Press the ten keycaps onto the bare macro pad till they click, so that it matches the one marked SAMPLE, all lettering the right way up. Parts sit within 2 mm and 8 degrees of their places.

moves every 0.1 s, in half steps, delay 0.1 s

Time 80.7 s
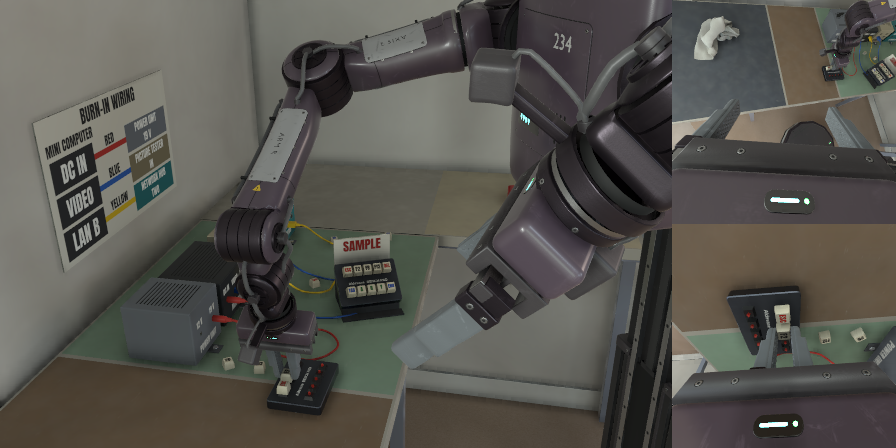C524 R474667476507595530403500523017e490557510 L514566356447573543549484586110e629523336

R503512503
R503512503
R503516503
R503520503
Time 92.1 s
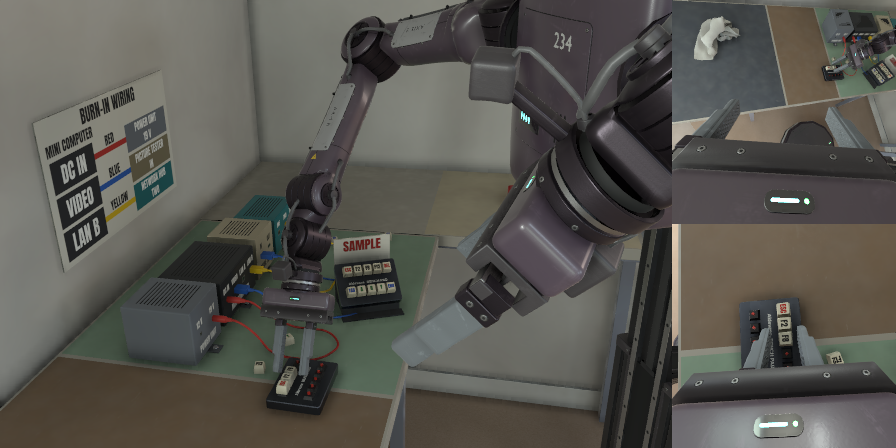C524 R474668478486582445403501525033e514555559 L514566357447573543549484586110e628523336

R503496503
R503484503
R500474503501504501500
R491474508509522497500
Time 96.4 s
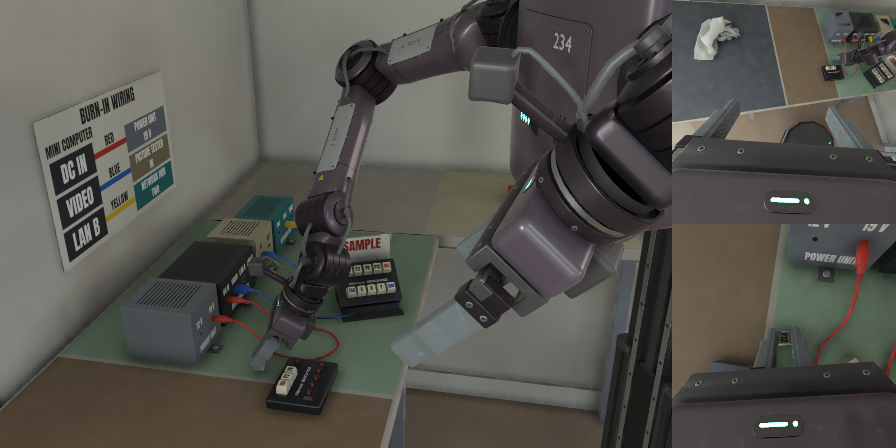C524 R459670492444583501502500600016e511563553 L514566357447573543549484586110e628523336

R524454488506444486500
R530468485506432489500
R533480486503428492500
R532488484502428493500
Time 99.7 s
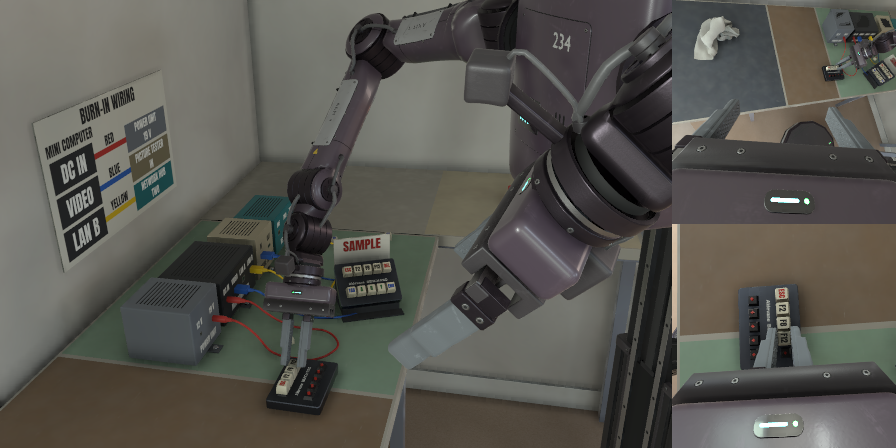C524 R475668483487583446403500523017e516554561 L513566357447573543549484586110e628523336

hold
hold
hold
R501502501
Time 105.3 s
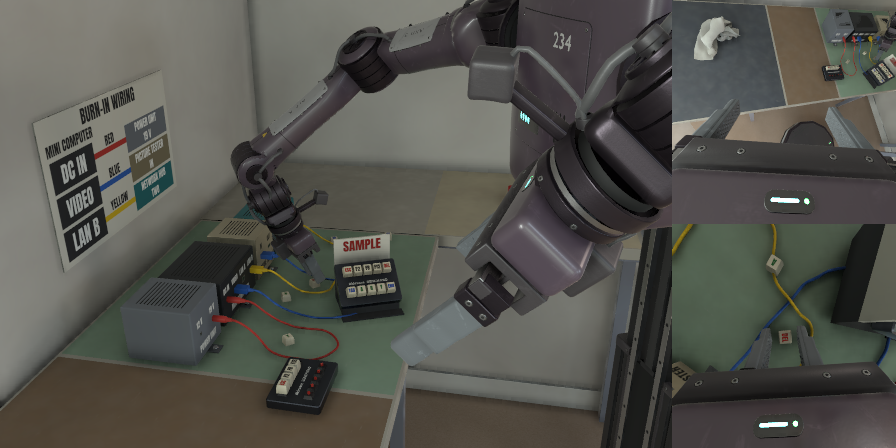C524 R483671566536591519547500412032e512559556 L514566357447573543549484586110e628523336

R503508500
hold
R501500499
R501500499500500500468
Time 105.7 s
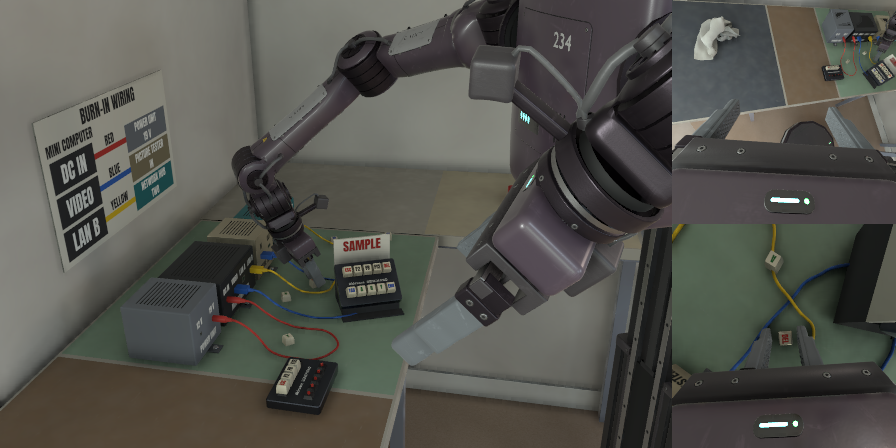C524 R483674566536591519547500412032e512560555 L514566357447573543549485586110e628523336

hold
hold
hold
hold
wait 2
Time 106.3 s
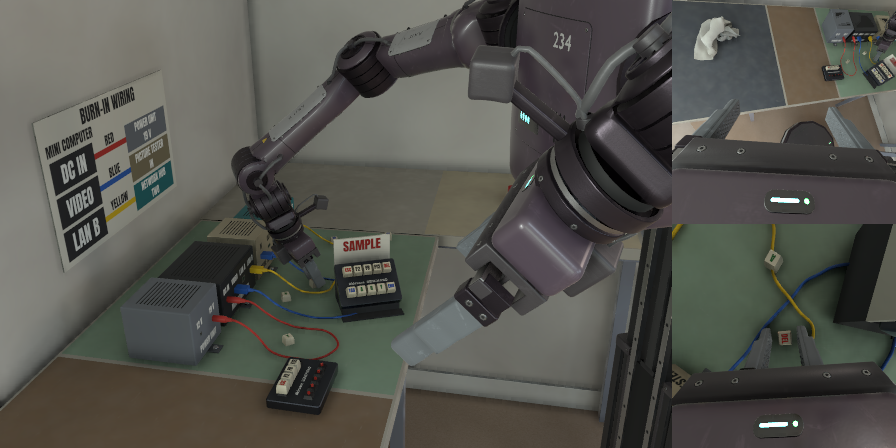C524 R483674566536591519547500412032e512560555 L514566357447573543549484586110e628523336

hold
hold
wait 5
R503496500
hold
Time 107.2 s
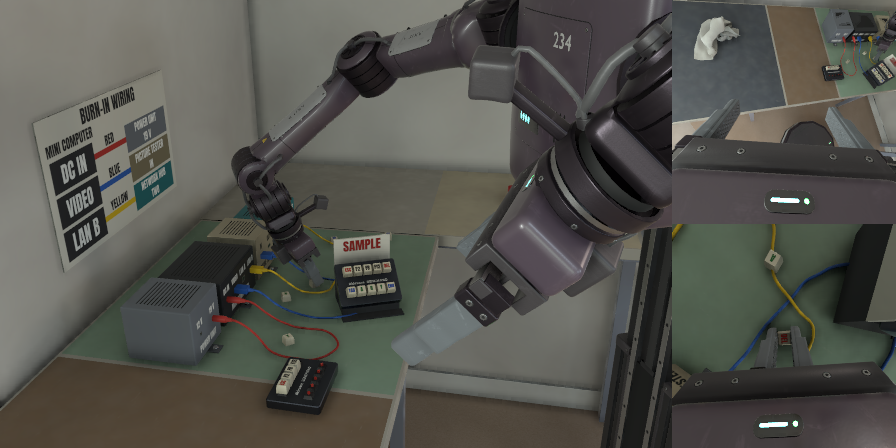C524 R483674566536591519547500412016e512560555 L514566357447573543549484586110e628523336

R501498499
hold
hold
R503488500
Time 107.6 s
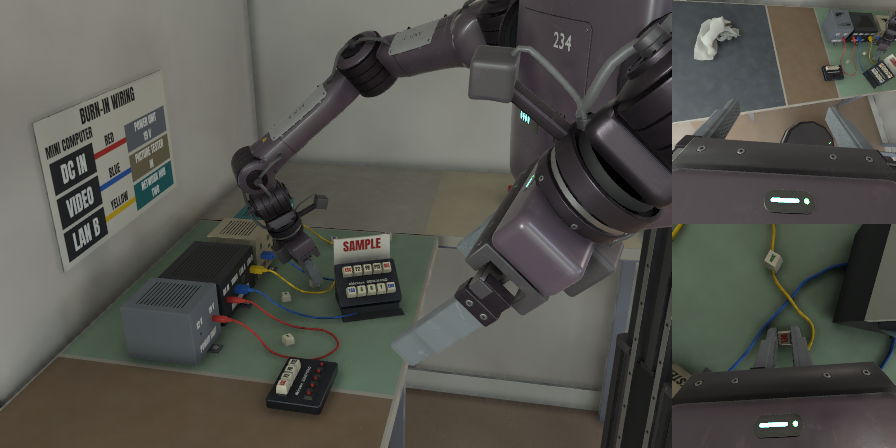C524 R483673566536591519547500412016e512560555 L514566357447573543549485586110e628523336

R503474500499498501500
R502462493496490507500
R503456486494480511500e533454541
R501458477489466518500
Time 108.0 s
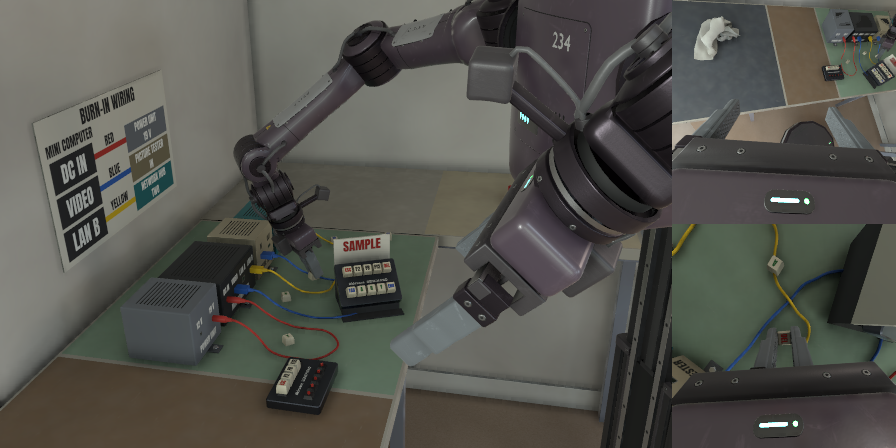C524 R483668565532593519551500414016e515557559 L514566357447573543549484586110e628523336

R500464470489456524500
R498470463492446527500
R499476458493438528500
R499480455498434527500
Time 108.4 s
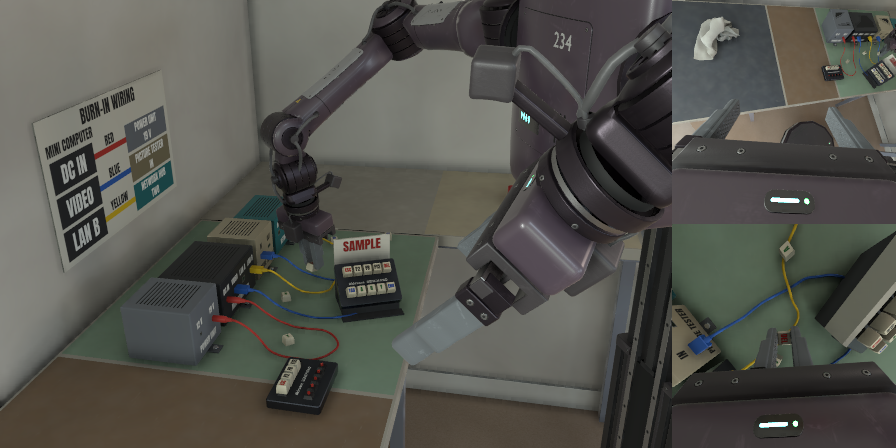C524 R482661559512597520574505433016e527548570 L514566357447573543549484586110e628523336

R497482453502432526500
R496484452508430523500
R497486453511428520500
R499488452515430516500
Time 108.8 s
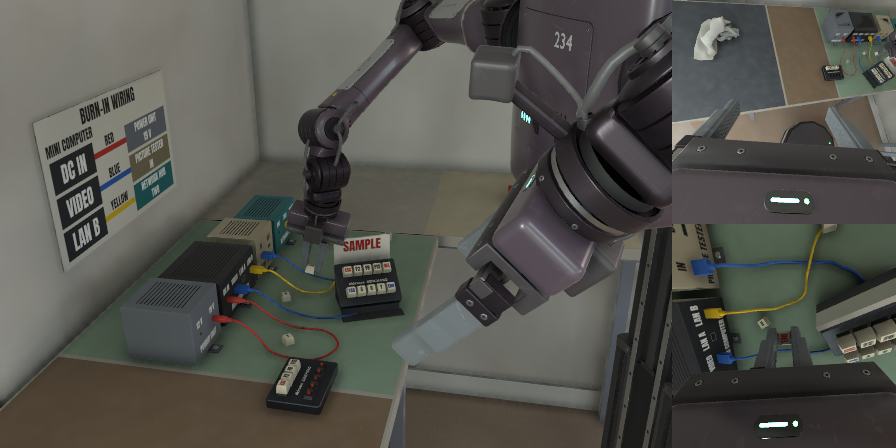C524 R481657548479596519596524486016e539545575 L514566357447573543549484586110e628523336

R499490452518432513500
R497492453520432509500
R497492453522432506500
R499494452524432502500
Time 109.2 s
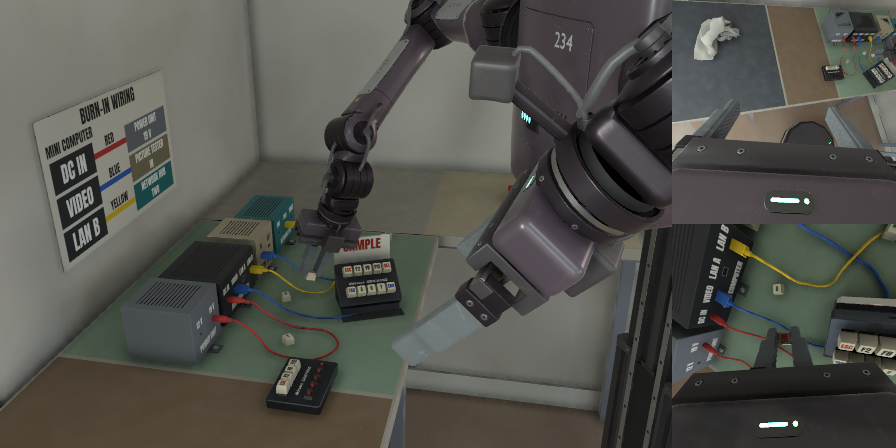C524 R481655537462591517587530539016e543544577 L514566357447573543549484586110e628523336

R497496450524432499500
R496496449524430497500
R496496446524430497500
R496498446524428494500e471506489
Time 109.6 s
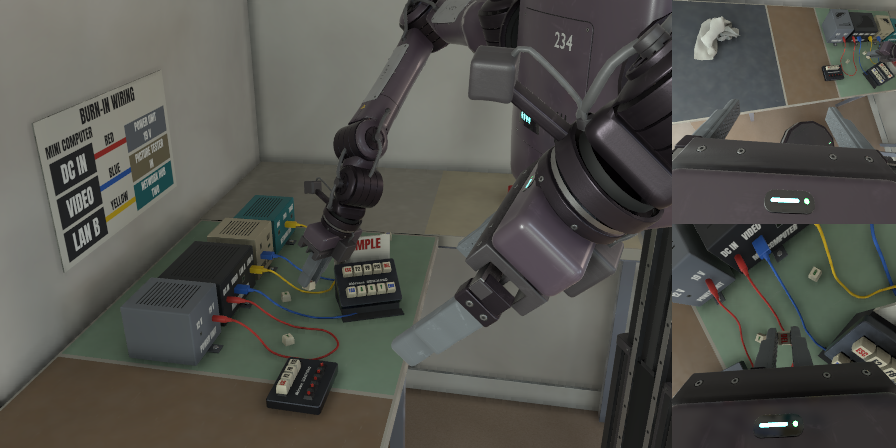C524 R480654526455589511555518581016e541546576 L514566357447573543549484586110e628523336

R499500446523426489500e462500486
R496498446519426488500e466500488
R498500448517424486500
R498504448515422486500
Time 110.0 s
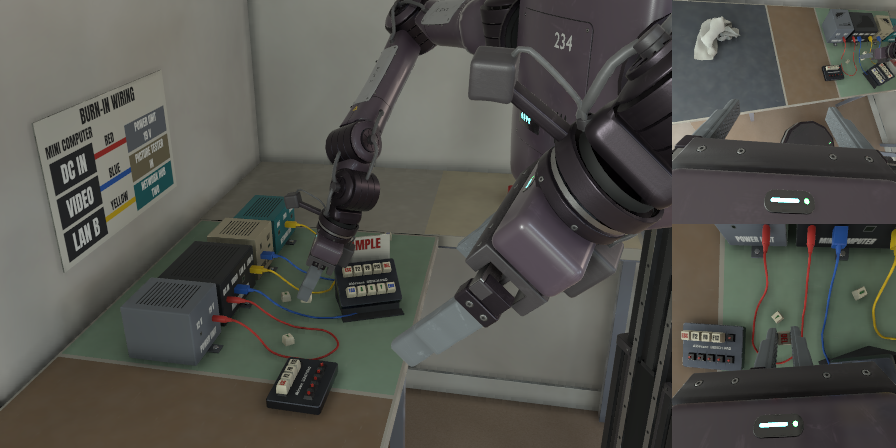C524 R479654514458591501503501600016e534546573 L514566357447573543549484586110e628523336

R498504448510424488500
R498504448505424490500
R496504449502422493500
R497508450497422494500e464494479
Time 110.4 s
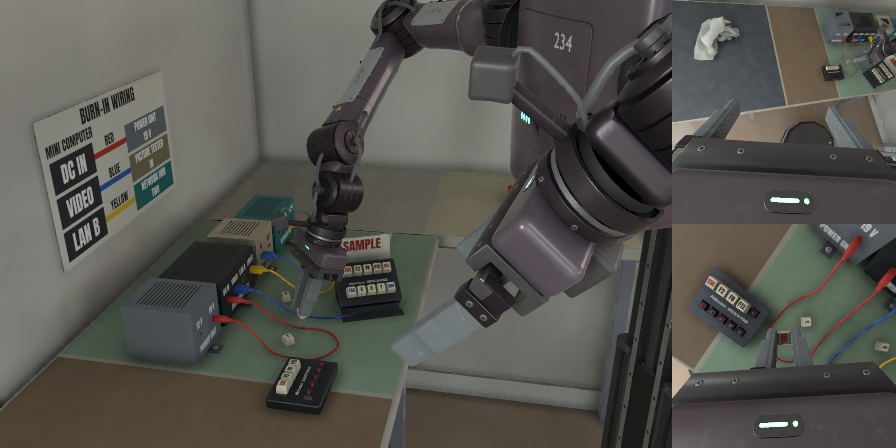C524 R478655502470594486447496585016e527547570 L514566357447573543549484586110e628523336

R497510450493424496500e464496479
R496512452490428501500
R499516455487436504500
R500520467490450504500
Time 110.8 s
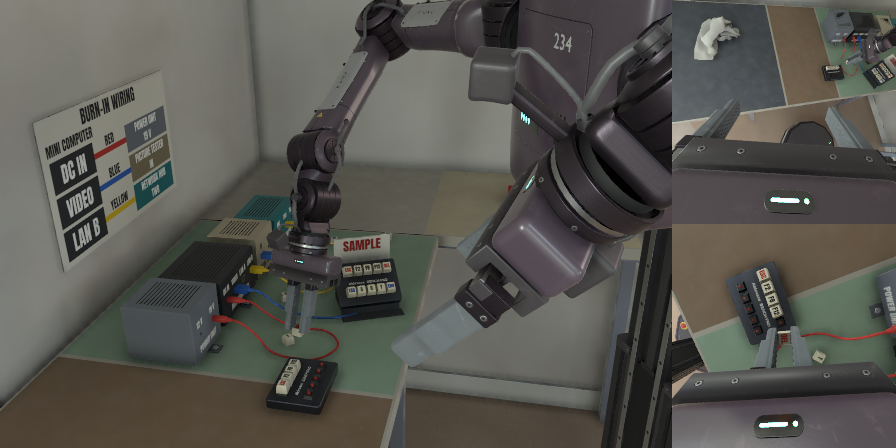C524 R477658491484593468410500543016e520547566 L514566357447573543549484586110e628523336

R499522479493466504500
R502514490494484503500
hold
hold
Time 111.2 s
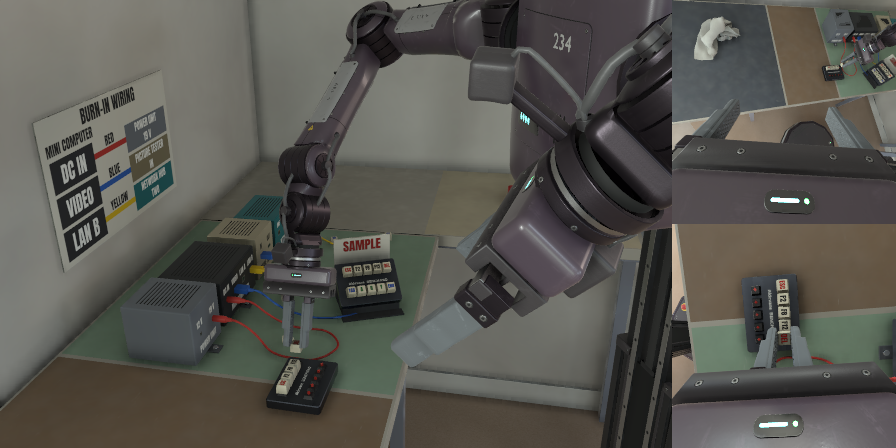C524 R477661487490591460403500523016e516549562 L514566357447573543549484586110e628523336

R503498500500500500500
R501500501
R500512503500502500500
R501524504500504500500
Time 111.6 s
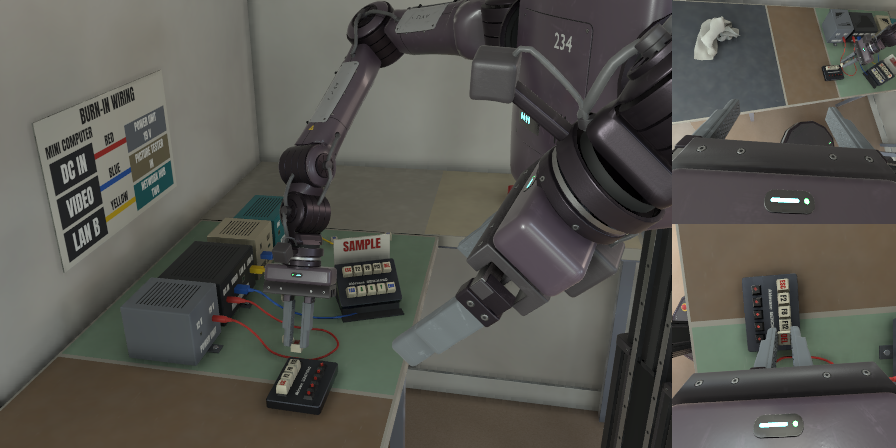C524 R477661487490591460403500523016e516549562 L514566357447573543549485586110e628523336

R503526503
R503520503
R501512501
R501510501
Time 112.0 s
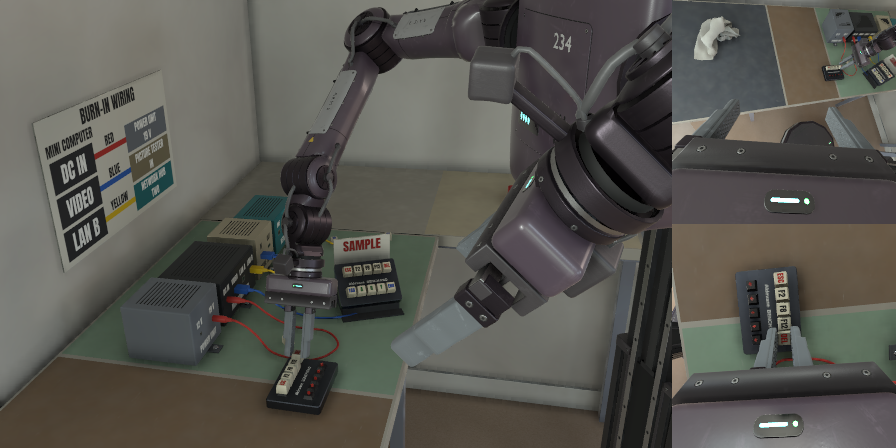C524 R477667488490591460403500525016e515551561 L514566357447573543549484586110e628523336

R501512501
R503514500
R503516500
R503520500
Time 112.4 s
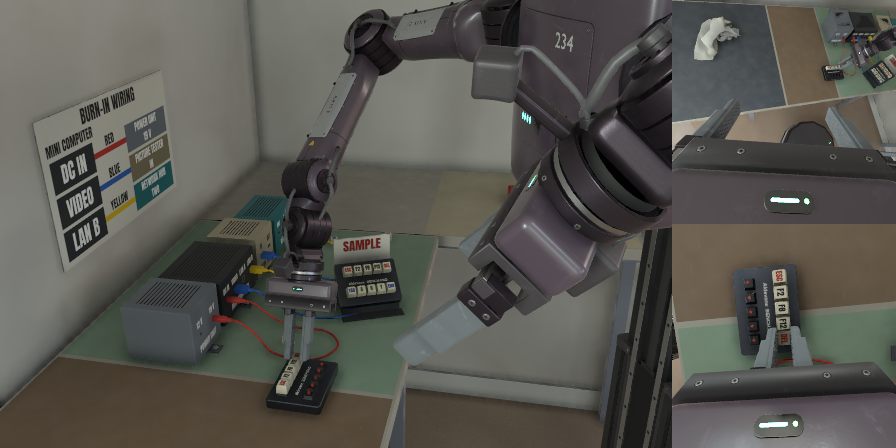C524 R476668488489591460403500525016e515552560 L514566357447573543549485586110e628523336

R503522500
R504522502
hold
R504520502
R504512502
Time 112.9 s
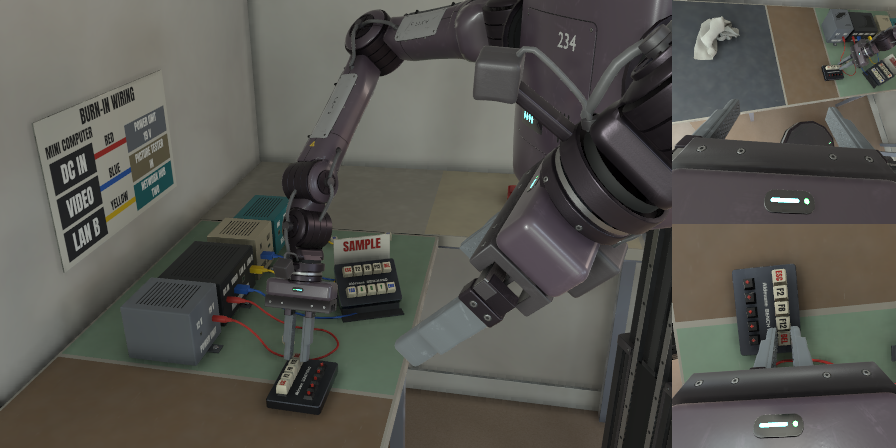C524 R476668488489591460403500525017e515553560 L515566357447573543549484586110e628523336

R504500502
R503494500
R503488500
R503486500
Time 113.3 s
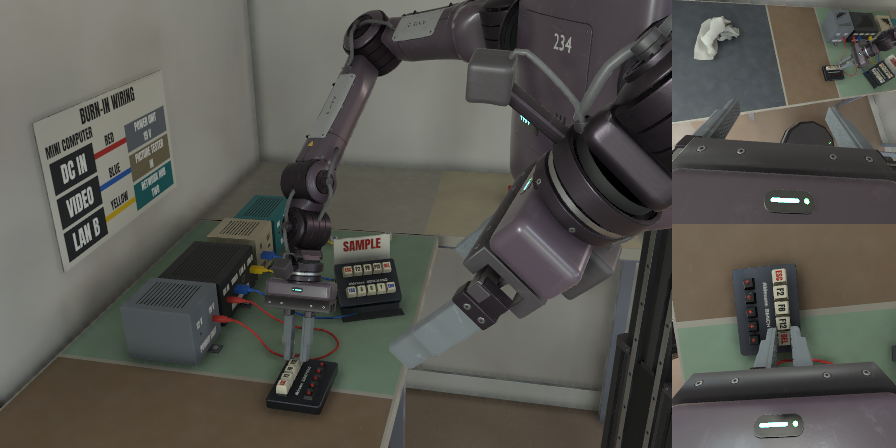C524 R476668488490591460403500525017e515552560 L513566357447573543549484586110e628523336

hold
hold
hold
R501502501
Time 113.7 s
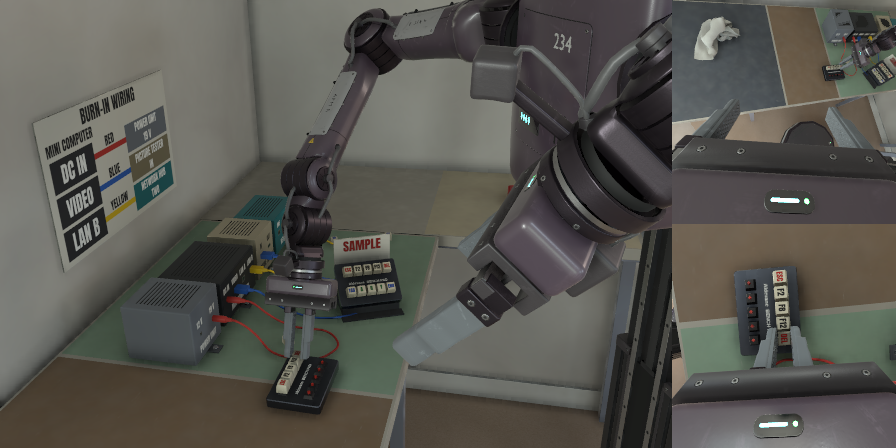C524 R477667488490591460403500525017e515552561 L514566357447573543549485586110e629523336

R501506501500500500515
R503504500
R503500500
hold
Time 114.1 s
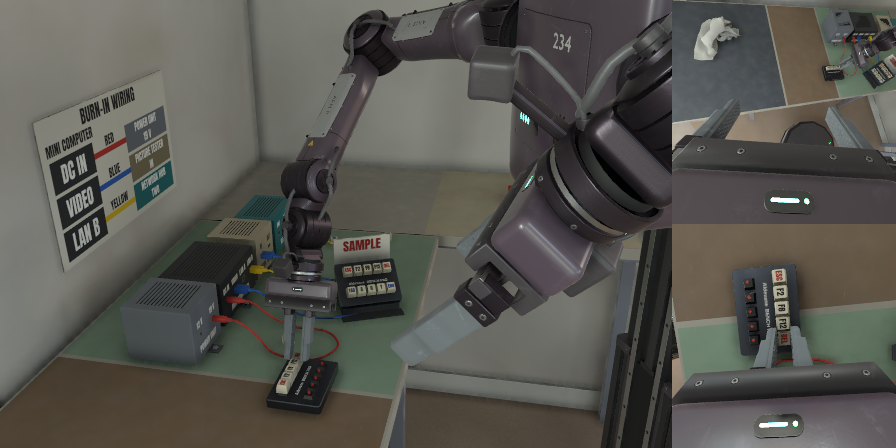C524 R477668488490591460403500525017e515552560 L514566357447573543549484586110e628523336

hold
hold
R501498501
R501484501
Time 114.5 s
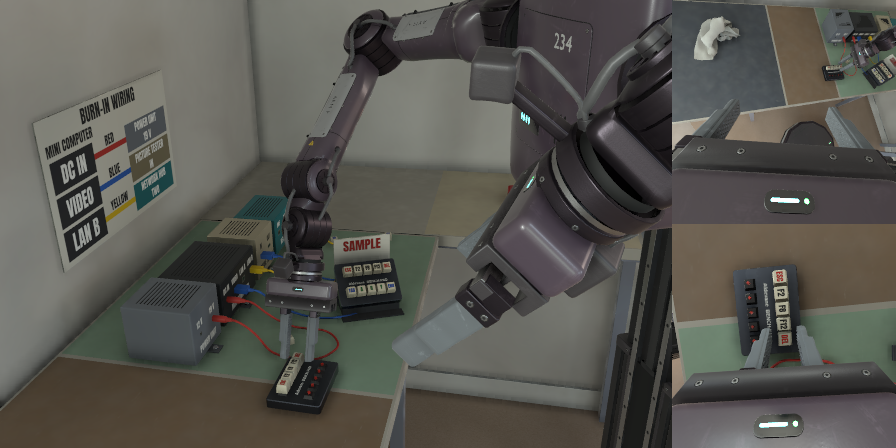C524 R477668488490591460403500525032e515552560 L514566357447573543549484586110e628523336

R501468504501502501500
R496454528508514503500e519470520
R488446558515530505500
R484452583520546506500
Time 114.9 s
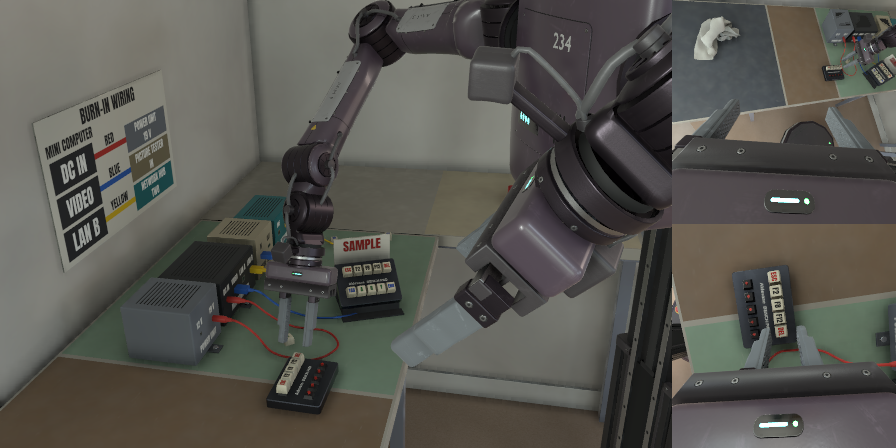C524 R476660492485593465405497532032e518549563 L514566357447573543549484586110e628523336

R482464601522556509500
R484474608524560514500
R486480609519562518500
R493484610513564520500
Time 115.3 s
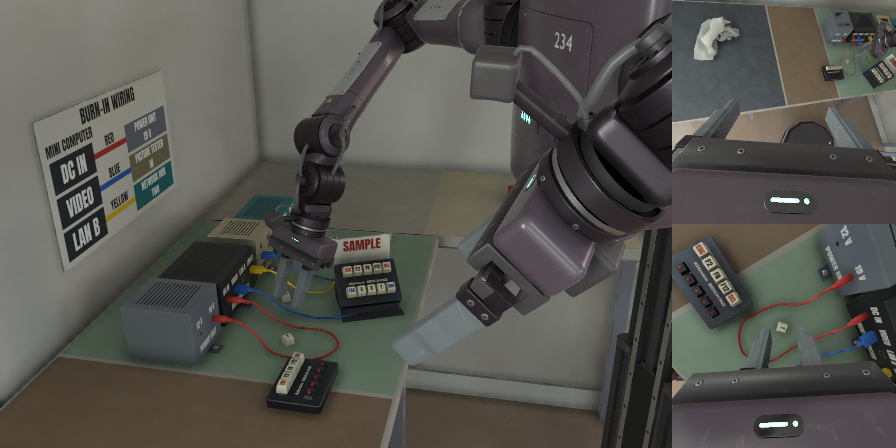C524 R472654511470595487424485563032e529545571 L514566357447573543549485586110e628523336

R501486612509564522500
R506488612505564523500
R510490614501564521500
R516494611497562520500
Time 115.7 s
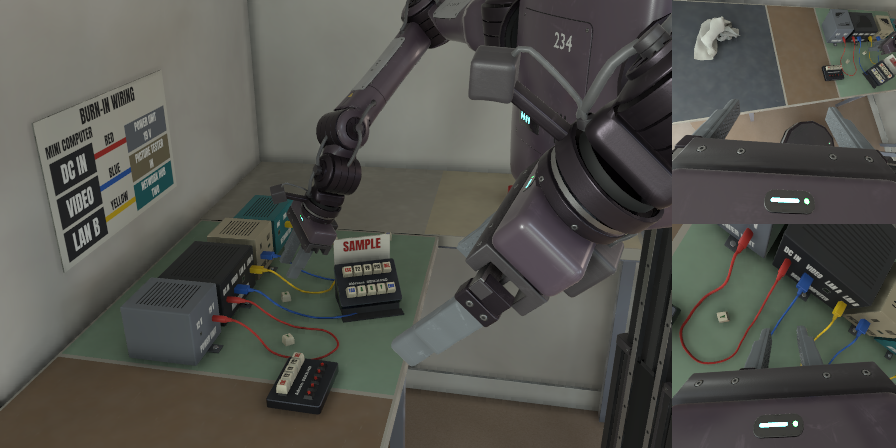C524 R471650538454588515472470591032e542544576 L514566357447573543549484586110e628523336

R522496608492560518500
R529498607488560517500
R536498606487560515500e558494506
R542500603485560514500e554498502
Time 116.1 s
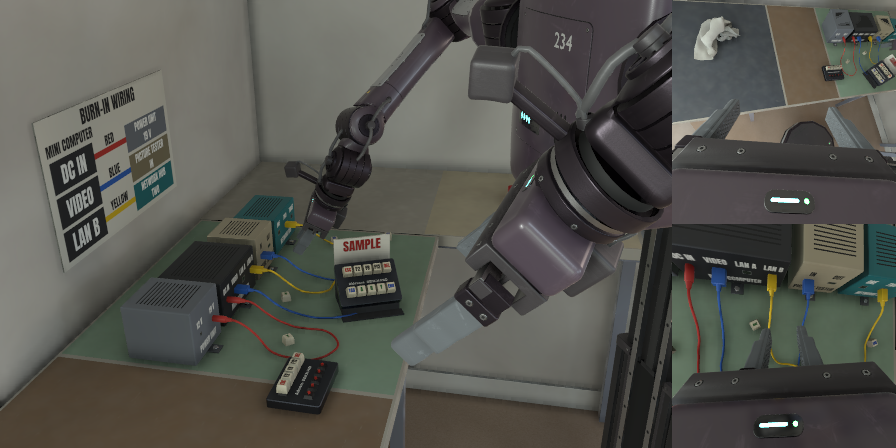C524 R476650562454583531520476595032e554541579 L514566357447573543549484586110e628523336

R546502599484560509500e545498504
R555506597484560507500e540500498
R558506594486560505500
R563508591487562504500
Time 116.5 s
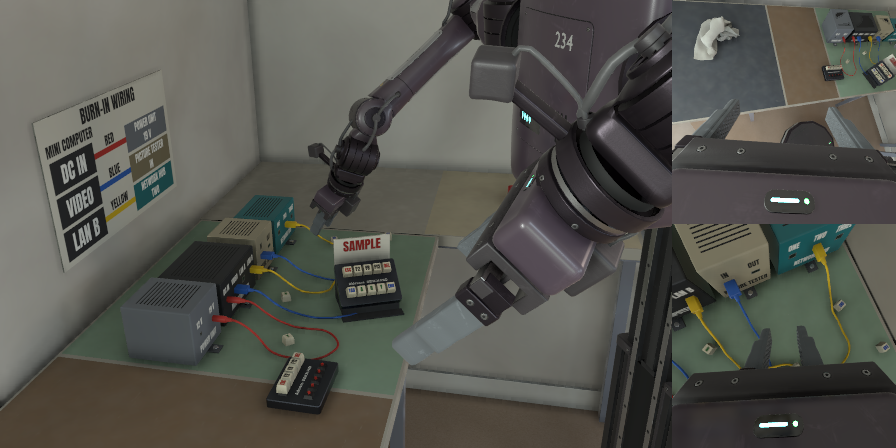C524 R487651584465585539562490578032e565541579 L514566357447573543549485586110e628523336

R571510587490562501500
R575514583496562501500
R579516582500562503500
R581522578504558504500e484494498
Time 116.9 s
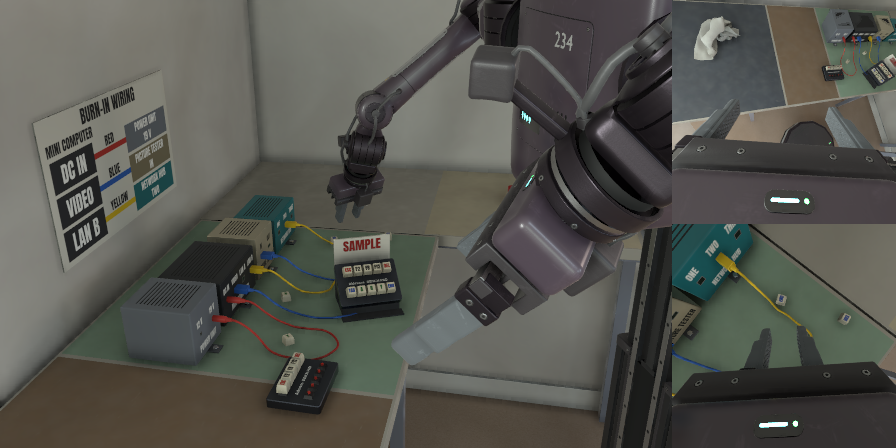C524 R502654604484587547591495541032e569541579 L514566357447573543549485586110e628523336

R584526572507556504500e469488502
R579534563511552506500e450492500
R569540553514544506500e438500501
R547540533511528506500e445508500
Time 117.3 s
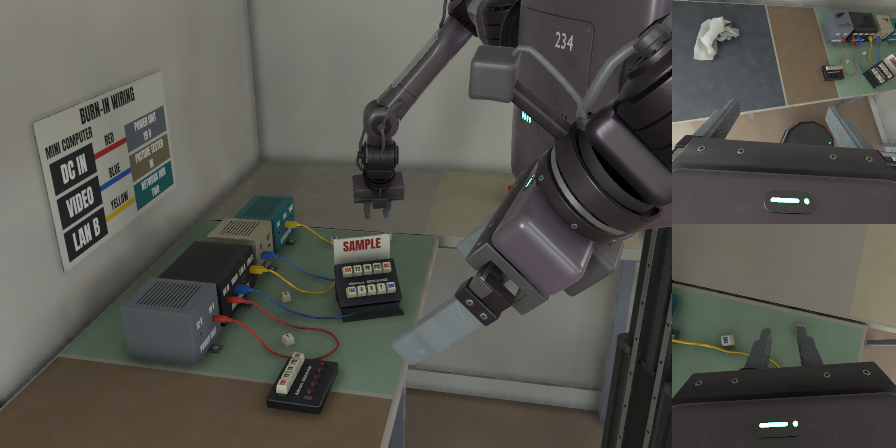C524 R519661619501584555600498502032e563539579 L514566357447573543549485586110e628523336

R525532515506512503500e458512499
R513518505501504501500e476508498
hold
hold
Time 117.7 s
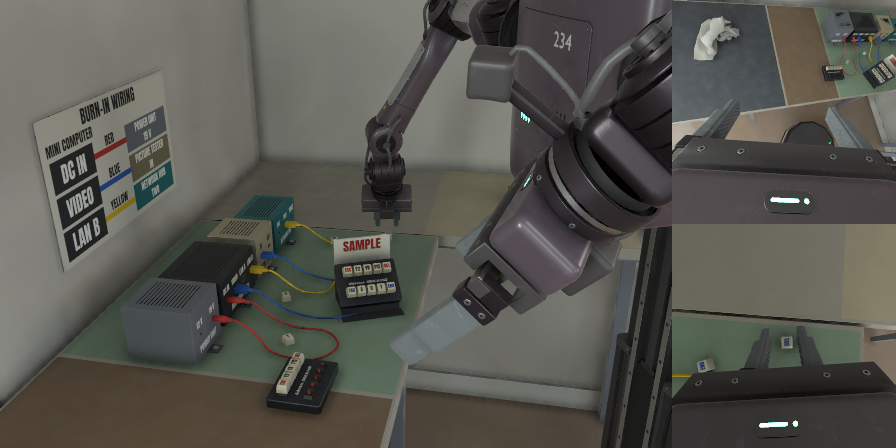C524 R524667623505581558600500492032e554541579 L514566357447573543549485586110e628523336

hold
hold
hold
hold
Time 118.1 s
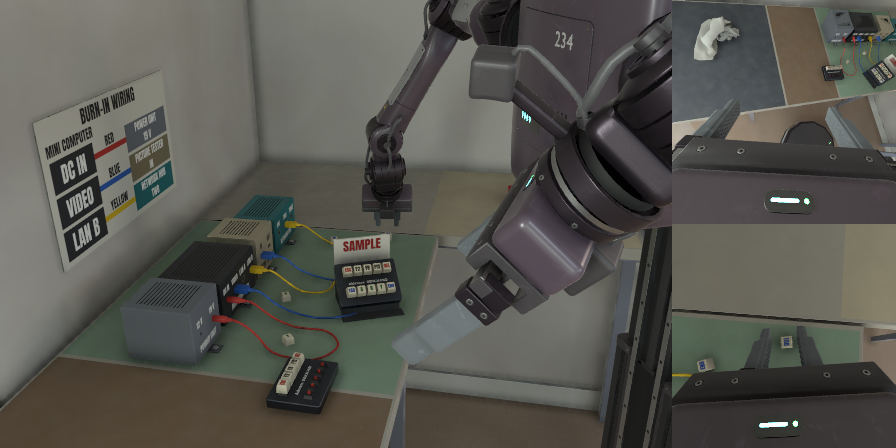C524 R524667623505582558600500492032e554541579 L514566357447573543549485586110e628523336

R500498497
hold
hold
hold
R503510497501502499500
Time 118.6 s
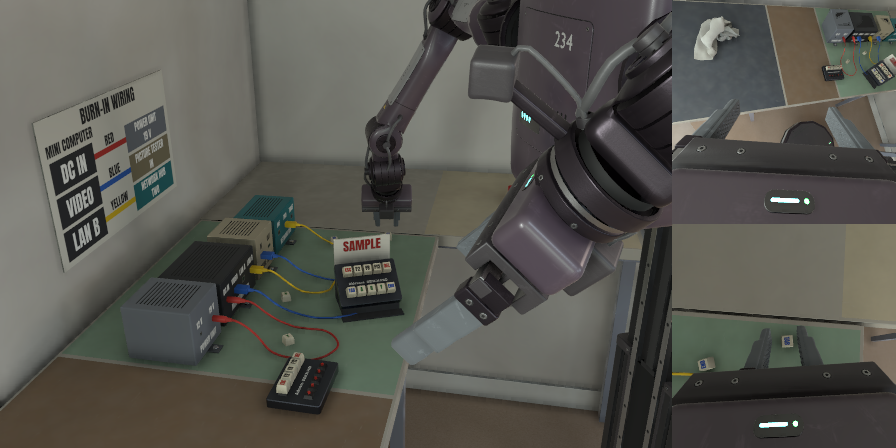C524 R523667623504582558600500492032e554541579 L514566357447573543549485586110e628523336

R504522496
R503526497
R503522500
R501516499
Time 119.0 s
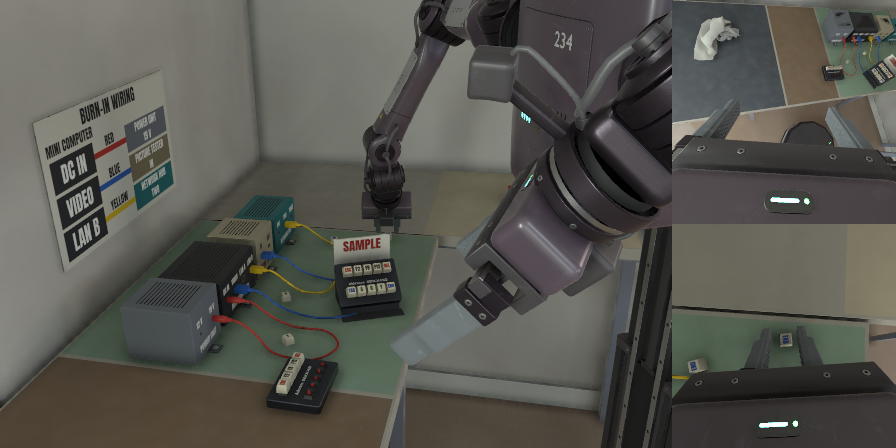C524 R523671622506581558600499491032e549544578 L514566357447573543549485586110e628523336

R504508499
hold
hold
R501498499500500503468
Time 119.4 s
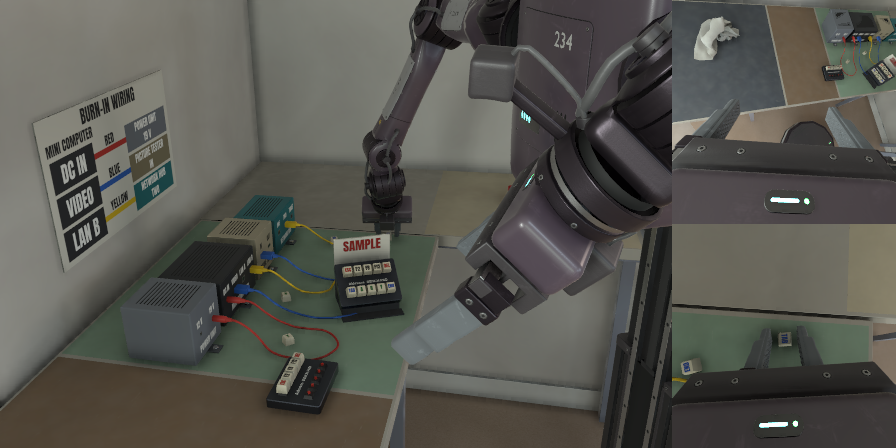C524 R524673622506581558600499491032e547545577 L514566357447573543549485586110e628523336

hold
R501498499500500500500
hold
hold
